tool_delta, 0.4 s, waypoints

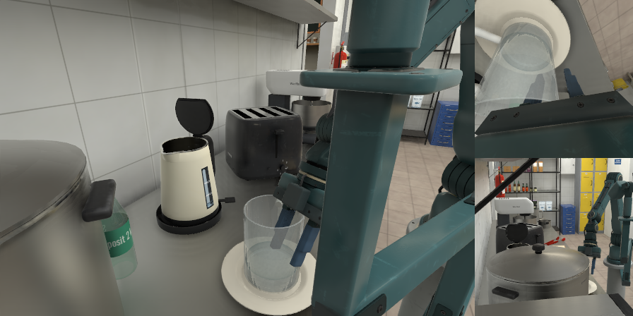R 80 307 348, -37 90 -24, 55 0 -83, 40. Camera 412, -1 37 93, 100 2 0

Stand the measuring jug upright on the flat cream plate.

R500500491500500500500
